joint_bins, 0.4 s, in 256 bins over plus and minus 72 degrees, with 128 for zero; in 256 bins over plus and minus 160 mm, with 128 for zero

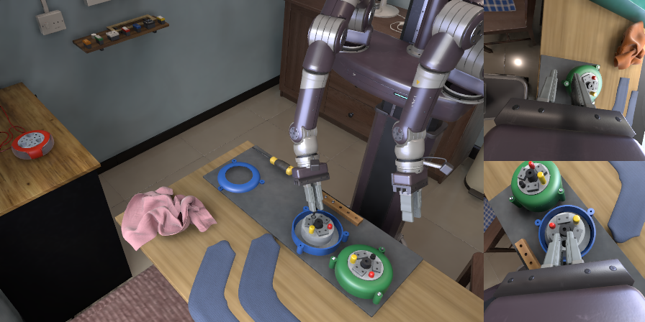R joints -18 44 69 53 117 30 21, 444 45 103, 26 56 -78, 90 -44 -1, 12. L joints -6 0 94 81 -107 30 22, 328 267 168, 26 45 -85, 96 -6 26, 29. Torso joints 871. Base. Camera 1125 474 976, -50 -55 -67, -74 67 0

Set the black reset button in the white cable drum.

128 131 128 126 128 128 127 19 128 128 128 128 128 128 128 80 128 128 128 128
